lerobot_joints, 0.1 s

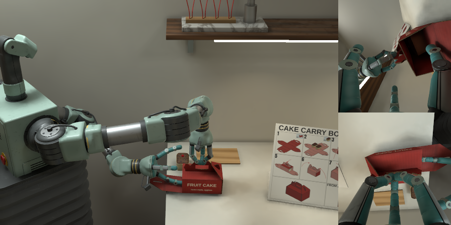R joints 99 35 -113 74 -108 90 90, 599 -288 128, 2 -6 -100, -17 98 -6, 0, tips 0 -6 145, 7 2 144, -9 5 145. L joints 55 3 -105 82 -46 -57 137, 525 -229 106, 67 -73 12, 8 -9 -99, 142, tips 0 82 146, 71 -41 147, -71 -41 146. Torso joints 435. Base. Camera -366 -1282 1102, 55 68 -48, 78 -63 0
{"right_j1.pos": 98.6, "right_j2.pos": 35.4, "right_j3.pos": -113.4, "right_j4.pos": 74.1, "right_j5.pos": -108.0, "right_j6.pos": 89.7, "right_j7.pos": 90.3, "right_grip.pos": 0, "right_thumb_x.pos": 0.0, "right_thumb_y.pos": -6.3, "right_thumb_z.pos": 145.4, "right_index_x.pos": 6.9, "right_index_y.pos": 1.8, "right_index_z.pos": 143.9, "right_middle_x.pos": -9.2, "right_middle_y.pos": 5.2, "right_middle_z.pos": 145.4, "left_j1.pos": 55.1, "left_j2.pos": 2.5, "left_j3.pos": -105.0, "left_j4.pos": 81.9, "left_j5.pos": -46.4, "left_j6.pos": -57.0, "left_j7.pos": 137.0, "left_grip.pos": 100, "left_thumb_x.pos": 0.0, "left_thumb_y.pos": 82.4, "left_thumb_z.pos": 146.3, "left_index_x.pos": 70.9, "left_index_y.pos": -41.1, "left_index_z.pos": 146.8, "left_middle_x.pos": -71.2, "left_middle_y.pos": -41.4, "left_middle_z.pos": 146.5, "t1.pos": 435.3, "forward.pos": 0.0, "left.pos": 0.0, "turn_left.pos": 0.0}

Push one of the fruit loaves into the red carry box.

{"right_j1.pos": 98.2, "right_j2.pos": 35.3, "right_j3.pos": -113.1, "right_j4.pos": 73.8, "right_j5.pos": -108.3, "right_j6.pos": 90.2, "right_j7.pos": 94.8, "right_grip.pos": 4, "right_thumb_x.pos": 0.0, "right_thumb_y.pos": 8.5, "right_thumb_z.pos": 136.5, "right_index_x.pos": -9.8, "right_index_y.pos": -6.1, "right_index_z.pos": 132.8, "right_middle_x.pos": 9.4, "right_middle_y.pos": -7.9, "right_middle_z.pos": 131.8, "left_j1.pos": 55.1, "left_j2.pos": 2.5, "left_j3.pos": -105.0, "left_j4.pos": 81.9, "left_j5.pos": -46.4, "left_j6.pos": -57.0, "left_j7.pos": 137.0, "left_grip.pos": 100, "left_thumb_x.pos": 0.0, "left_thumb_y.pos": 82.4, "left_thumb_z.pos": 146.2, "left_index_x.pos": 70.7, "left_index_y.pos": -41.1, "left_index_z.pos": 146.9, "left_middle_x.pos": -71.1, "left_middle_y.pos": -41.4, "left_middle_z.pos": 146.5, "t1.pos": 435.3, "forward.pos": 0.0, "left.pos": 0.0, "turn_left.pos": 0.0}
